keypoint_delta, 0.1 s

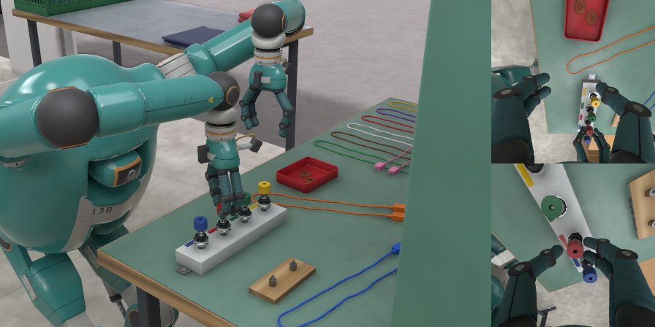R -44 608 1104, 1 100 0, 45 0 -89, 30, tips 0 -24 145, 12 23 147, -12 23 147. L 49 528 1324, 0 100 0, 76 -1 -64, 69, tips 0 44 145, 12 -43 147, -12 -42 147. Base. Camera 704, 0 42 91, 100 0 0

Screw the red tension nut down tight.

R499500500485500480514500517t500500500i500500500m500500500 L500500500503501497497501503t500500500i500500500m500500500 B500500500
